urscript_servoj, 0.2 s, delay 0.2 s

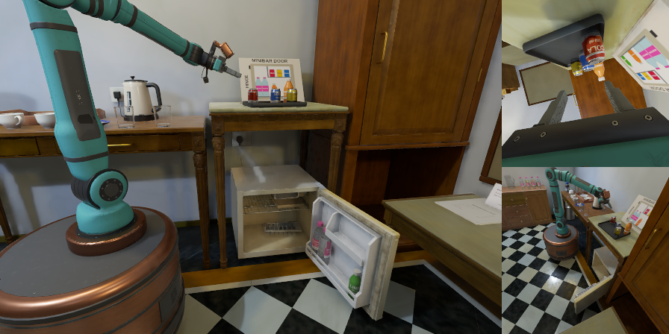R joints -22 -8 115 106 -44 -86, 712 97 1029, 83 -39 -39, 44 90 4, 70. Base. Camera 18 -961 967, 56 77 -31, 81 -59 0
servoj([-0.3770, -0.1418, 2.0091, 1.8432, -0.7723, -1.5001])
rq_move(93)
set_base([0.000, 0.000, 0.0000])

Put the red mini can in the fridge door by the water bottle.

servoj([-0.3895, -0.0458, 1.9229, 2.1128, -0.8123, -1.7118])
